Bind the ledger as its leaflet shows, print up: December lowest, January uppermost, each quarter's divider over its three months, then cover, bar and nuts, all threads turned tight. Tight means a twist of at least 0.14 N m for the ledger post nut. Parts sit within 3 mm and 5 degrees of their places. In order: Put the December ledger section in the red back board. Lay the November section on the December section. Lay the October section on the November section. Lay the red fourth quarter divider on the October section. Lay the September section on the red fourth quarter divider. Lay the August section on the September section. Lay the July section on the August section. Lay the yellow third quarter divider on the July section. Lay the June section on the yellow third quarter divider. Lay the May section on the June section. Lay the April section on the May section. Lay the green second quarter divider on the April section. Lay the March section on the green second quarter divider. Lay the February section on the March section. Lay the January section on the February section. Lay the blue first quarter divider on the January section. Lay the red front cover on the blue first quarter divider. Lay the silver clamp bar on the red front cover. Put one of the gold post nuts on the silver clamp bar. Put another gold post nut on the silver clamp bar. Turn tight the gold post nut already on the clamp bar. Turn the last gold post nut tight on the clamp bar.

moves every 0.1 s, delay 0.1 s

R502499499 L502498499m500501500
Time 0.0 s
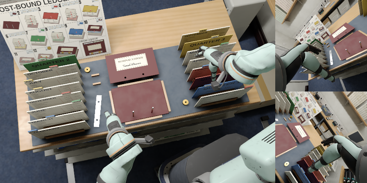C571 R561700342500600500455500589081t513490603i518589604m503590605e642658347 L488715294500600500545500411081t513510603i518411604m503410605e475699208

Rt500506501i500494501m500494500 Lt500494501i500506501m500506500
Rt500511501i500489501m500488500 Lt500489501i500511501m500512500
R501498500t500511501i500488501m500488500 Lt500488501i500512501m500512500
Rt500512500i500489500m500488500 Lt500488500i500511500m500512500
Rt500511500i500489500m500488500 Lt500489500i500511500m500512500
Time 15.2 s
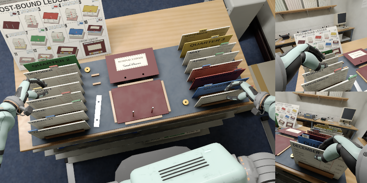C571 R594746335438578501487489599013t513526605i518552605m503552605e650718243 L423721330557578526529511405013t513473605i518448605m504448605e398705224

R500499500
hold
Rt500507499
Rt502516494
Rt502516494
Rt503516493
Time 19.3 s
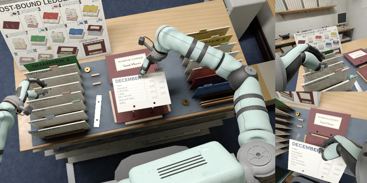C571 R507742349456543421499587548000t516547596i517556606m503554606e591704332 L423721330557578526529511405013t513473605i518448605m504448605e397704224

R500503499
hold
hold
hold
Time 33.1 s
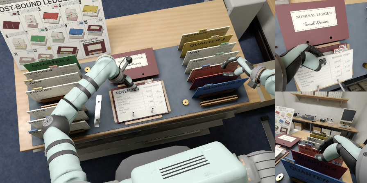C571 R589736355437578501488489599013t513526605i517553605m503552605e655709268 L504767346573547451524415454008t517466600i518442605m504450605e438717293

Lt499498500m499497501
Lt500496499m499494501
Lt500497499m501494500
Lm502496500
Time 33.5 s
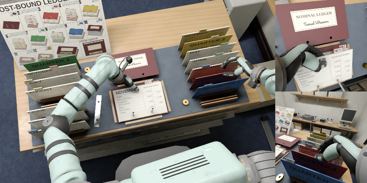C571 R589736355437578501488489599013t513526605i517553605m503552605e655709268 L504767346573547451524415454011t515468601i518442605m503447606e438717293

Lm502500499
Lm501504499
Lm500506499
Lm499505500
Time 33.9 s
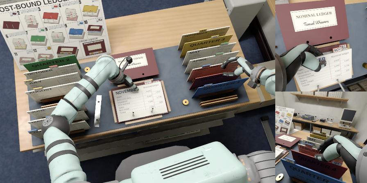C571 R589736355437578501488489599013t513526605i517553605m503552605e655709268 L504767346573547451524415454010t515466600i518442605m505445605e438717293

L500499499m498504500
Lm499503500
Lm499502500
Lm499500500
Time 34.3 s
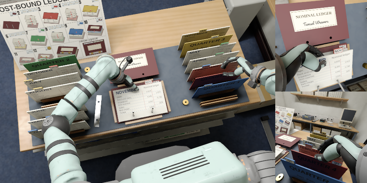C571 R589736355437578501488489599013t513526605i517553605m503552605e655709268 L504767346573547451524415454008t515466600i518442605m503450605e438717293

Lm500498500
Lm501496499
L499499500502500502500t498508505i500505500m501501500
L499501500504500505500m501501500
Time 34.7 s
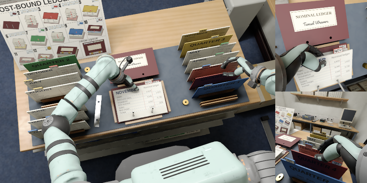C571 R589736355437578501488489599013t513526605i517553605m503552605e655709268 L504767346573547451524415454009t515466600i518442605m503447605e438717293

L498499502507500509500t498508503i499501500m500501500
L496496504509500513500t499502501i500503500
L495494506510500514500i500502500
L494495507509500514500
